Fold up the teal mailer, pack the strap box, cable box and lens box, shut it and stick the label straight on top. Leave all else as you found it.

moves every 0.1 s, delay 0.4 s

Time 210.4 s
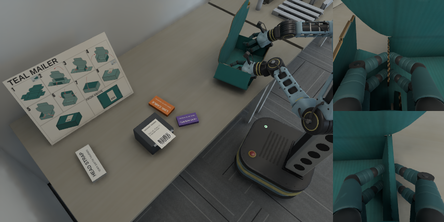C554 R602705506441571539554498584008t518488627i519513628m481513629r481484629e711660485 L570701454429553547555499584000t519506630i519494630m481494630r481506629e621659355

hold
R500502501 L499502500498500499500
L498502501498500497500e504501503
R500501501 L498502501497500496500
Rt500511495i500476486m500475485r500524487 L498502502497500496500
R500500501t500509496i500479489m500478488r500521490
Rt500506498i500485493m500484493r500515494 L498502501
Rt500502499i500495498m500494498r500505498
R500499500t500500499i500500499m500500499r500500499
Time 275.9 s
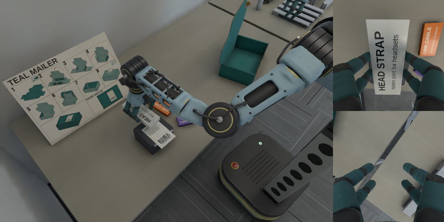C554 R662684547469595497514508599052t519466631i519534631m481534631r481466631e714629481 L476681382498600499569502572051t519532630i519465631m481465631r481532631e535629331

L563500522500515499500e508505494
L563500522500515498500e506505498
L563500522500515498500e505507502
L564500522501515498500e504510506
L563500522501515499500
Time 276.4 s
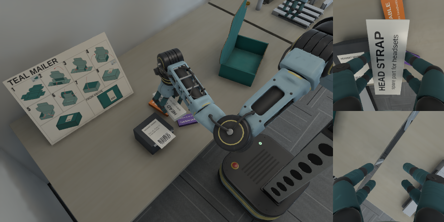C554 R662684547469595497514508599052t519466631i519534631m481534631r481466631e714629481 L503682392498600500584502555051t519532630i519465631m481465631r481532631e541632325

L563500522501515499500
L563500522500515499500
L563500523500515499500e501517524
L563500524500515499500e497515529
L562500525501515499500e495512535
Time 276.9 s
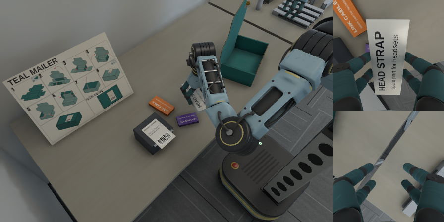C554 R662684547469595497514508599052t519466631i519534631m481534631r481466631e714629481 L530682402499600500594501535051t519532630i519465631m481465631r481532631e542637328

L559500529501515499500e494513544
L555500535501516499500e493511554
L548500543500516499500e491506564
L541500549500516499500e491499570
L534499554500516499500e491491573
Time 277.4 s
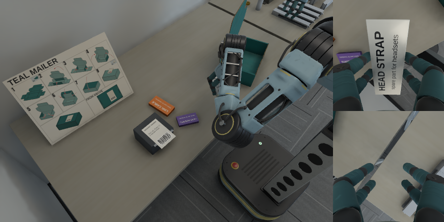C554 R662684547469595497514508599052t519466631i519534631m481534631r481466631e714629481 L556682412499600500599501513051t519532630i519465631m481465631r481532631e542643341

L529499558501516499500e497488571
L525498560501515499500e507489567
L524498560501515499500
L524498560501515499500
L524499561502515499500
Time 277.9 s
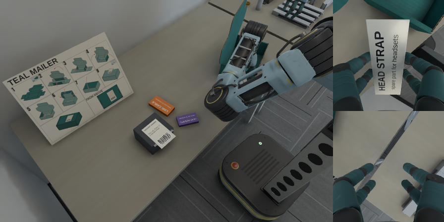C554 R662685548469595497514508599052t519466631i519534631m481534631r481466631e714629481 L576683433499600499599501490051t519532630i519465631m481465631r481532631e539643371

L524499561502515500500
L523501559502515500500
L520514550502512500500
L515531538502509500500
L508548522502505500500
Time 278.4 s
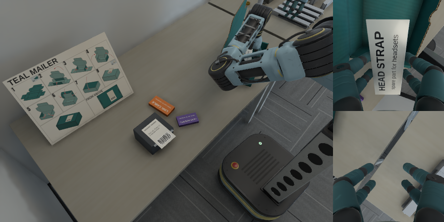C554 R662685548469595497514507599052t519466631i519534631m481534631r481466631e714629481 L586683459500600499595500468051t519532630i519465631m481465631r481532631e549639397

L503556509
L501550501
L500540499
L499528499
L499521499t500490499i500518497m500518497r500483497
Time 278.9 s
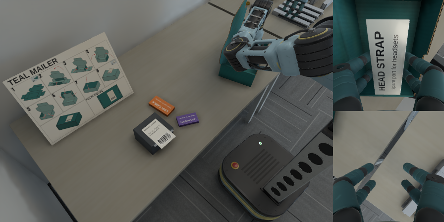C554 R662685548469595497514508599052t519466631i519534631m481534631r481466631e714629481 L593695477500600498589500454051t519532630i519465631m481465631r481532631e562637408

L500512498t500497499i500506499m500506499r500494499
L500505498t500501500i500499500m500499500r500501500
Lt500503500i500497500m500497500r500503500
Lt500504500i500495500m500495500r500504500
Lt500512500i500489500m500489500r500512500
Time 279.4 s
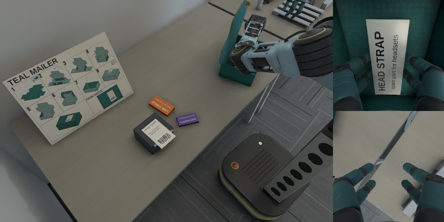C554 R662685548469595497514508599052t519466631i519534631m481534631r481466631e714629481 L593710477500600500589500454052t519533631i519465631m481465631r481533631e566640407

Lt500510500i500491500m500491500r500510500
Lt500506500i500496500m500496500r500507500
hold
hold
hold
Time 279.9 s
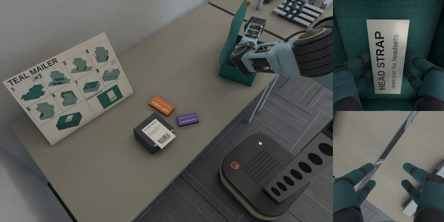C554 R662685548469595497514508599052t519466631i519534631m481534631r481466631e714629481 L593710477500600500589500454069t519542631i519457631m481457631r481541631e566640407

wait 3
L499500499
hold
L499500499
hold
hold
L499476499
L499453499
L500435498
L498434494t500501500
L493446479499495500500e477493492
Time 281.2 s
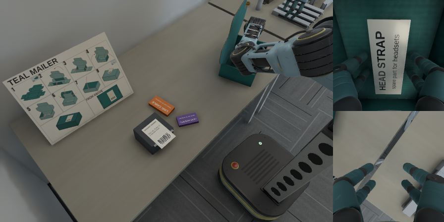C554 R662685548469595497514508599052t519466631i519534631m481534631r481466631e714629481 L593710477500600500589500454074t519545631i519454631m481455631r481545631e565640407

L485462462499489500500i500499500m500499500r500501500
L479480446499485500500
L476491438499482500500t500501500i500498500m500498500r500502500
L475497434499481500500e466510448
L475499433498481500500t500502500m500498500r500502500e465502446
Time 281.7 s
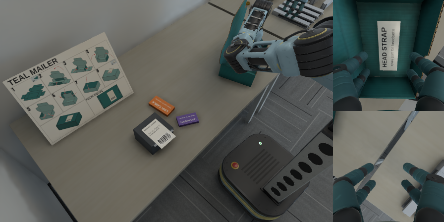C554 R662685548469595497514508599052t519466631i519534631m481534631r481466631e714629481 L592686474500600501590501457075t519546631i519454631m481455631r481545631e555638404

L475500433498481500500i500499500e467498444
L474500434498481500500t500502500i500498500m500498500r500502500
L472501435498481500500
L468501437498480500500
L459501444498479500500r500501500
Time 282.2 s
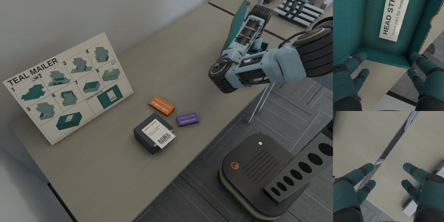C554 R662684547469595497514508599052t519466631i519534631m481534631r481466631e714629481 L581682448500600502598501482078t519547631i519453631m481453631r481547631e540641380

L451500453499478500500
L442500466499479500500
L436501477499480500500
L433501486499480500500e489467472
L431500491499481501500e491472480
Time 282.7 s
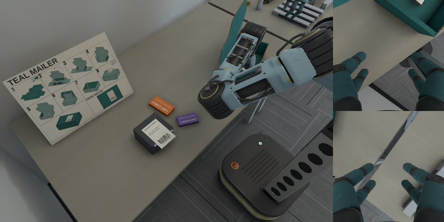C554 R662684547469595497514508599052t519466631i519534631m481534631r481466631e714629481 L567683422500600501599500512081t519548631i519451631m481451631r481548631e531636352

L431500493500481501500
L431500493500481501500
L432500493500481501500
L432500494500482501500
L432500494500482501500
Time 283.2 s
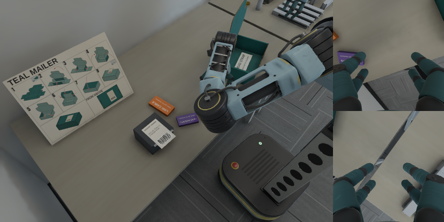C554 R662684547469595497514508599052t519466631i519534631m481534631r481466631e714629481 L539683414500600500591500541081t519549631i519451631m481451631r481549631e527622338

L432501494500481501500
L432501494500481501500
L436500494500482501500
L456500496500488501500
L478500497
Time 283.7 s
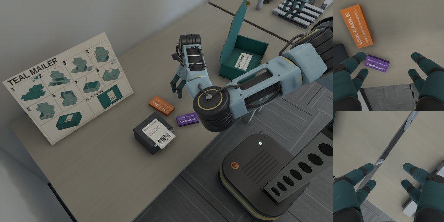C554 R662684547469595497514508599052t519466631i519534631m481534631r481466631e714629481 L509684412501600500576500565081t519549631i519451631m481451631r481549631e526620339

hold
hold
hold
hold
hold
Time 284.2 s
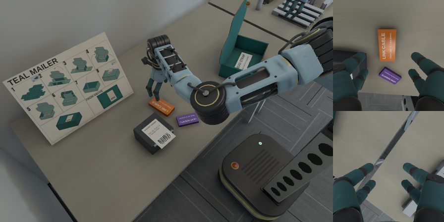C554 R662684547469595497514508599052t519466631i519534631m481534631r481466631e714629481 L489684410501600499562500578081t519549631i519451631m481451631r481549631e525621343

L501500500
L501500500
L501500500
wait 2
L494511504
L489522507501499500500
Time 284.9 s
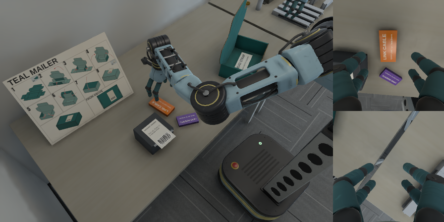C554 R662684547469595497514508599052t519466631i519534631m481534631r481466631e714629481 L489684411500600499562500578081t519549631i519451631m481451631r481549631e525621344

L490528507
L495528503
L499526500500500501500
L500524499
L501524499
L501524499
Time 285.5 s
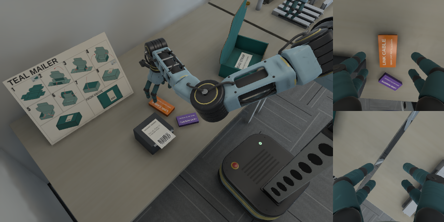C554 R662684547469595497514508599052t519466631i519534631m481534631r481466631e714629481 L486691413501600500562500579081t519549631i519451631m481451631r481549631e526625349

L501525499
L500524499
L501524499
L500522499
L501515499
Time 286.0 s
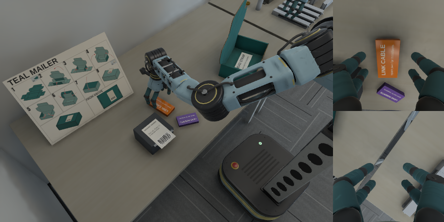C554 R662684547469595497514508599052t519466631i519534631m481534631r481466631e714629481 L486702413500600500562500579081t519549631i519451631m481451631r481549631e527629351

L500507499
hold
hold
Lt500493500i500506500m500506500r500494500
Lt500487500i500512500m500512500r500488500
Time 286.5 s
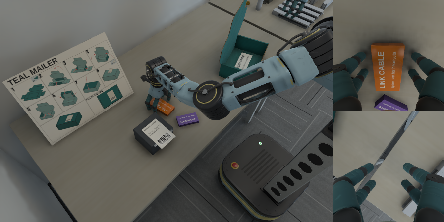C554 R662684547469595497514508599052t519466631i519534631m481534631r481466631e714629481 L486711413500600500562500579081t519549631i519451631m481451631r481549631e529632354

Lt500487500i500512500m500512500r500488500
Lt500488500i500512500m500512500r500488500
Lt500495500i500506500m500506500r500494500
Lt500496500i500505500m500505500r500495500
Lt500499500i500502500m500502500r500499500
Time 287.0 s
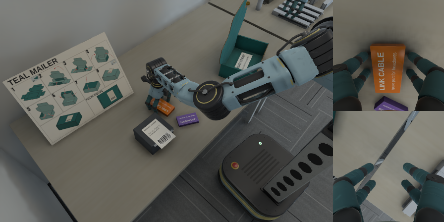C554 R662684547469595497514508599052t519466631i519534631m481534631r481466631e714629481 L486712413500600500562500579061t519537631i519460631m481460631r481540631e529632354

Lt500492499i500512498m500512498r500489498
Lt500485497i500522495m500522495r500478495
Lt500481496i500528493m500528493r500472493
hold
Lt500482496r500474493
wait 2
L500477500e494489493
L501455500
L503438499
L509435499
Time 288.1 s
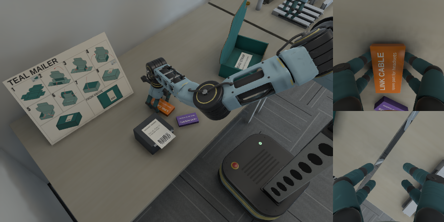C554 R662684547469595497514508599052t519466631i519534631m481534631r481466631e714629481 L486712413500600500562500579050t519532631i519466631m481466631r481532631e529632354

L523444500500505499500
L539456501500511499500
L554474501499515499500
L563487501499517499500
L567496502500517499500
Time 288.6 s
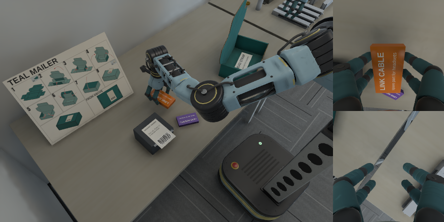C554 R662684547469595497514508599052t519466631i519534631m481534631r481466631e714629481 L487692413499600500562500578050t519532631i519466631m481466631r481532631e525624346

L568499502500518499500
L568500502500518499500
L568500502500518499500
L568499502500518499500e502508505
L569499502500517498500
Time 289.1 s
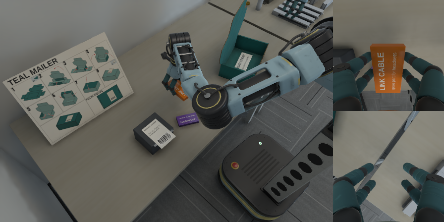C554 R662684547469595497514508599052t519466631i519534631m481534631r481466631e714629481 L511683414499600500578501563050t519532631i519466631m481466631r481532631e526621339

L569499502499518499500
L568500503499518499500
L566499509500518499500
L563499517500519499500
L558499528500520499500
